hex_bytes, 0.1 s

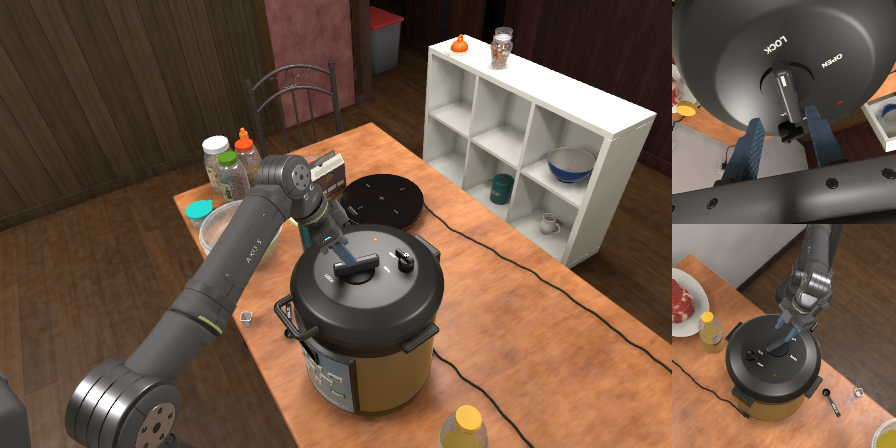R -33 650 642, 39 91 11, -27 0 96, 45. Camera 1115, -5 67 74, 100 8 0

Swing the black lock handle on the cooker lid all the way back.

7FD81882A80582C7FE972
